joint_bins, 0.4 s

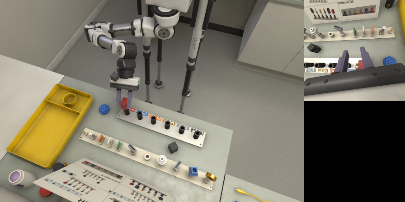R joints 74 82 -67 137 -110 84 49, 695 -24 167, 66 13 -74, 18 -98 -1, 32. Torso joints 648. Base. Camera 1035 245 903, -47 -19 -86, -36 93 -1

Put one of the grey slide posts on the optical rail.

116 120 123 97 149 103 58 73 128 128 128 128
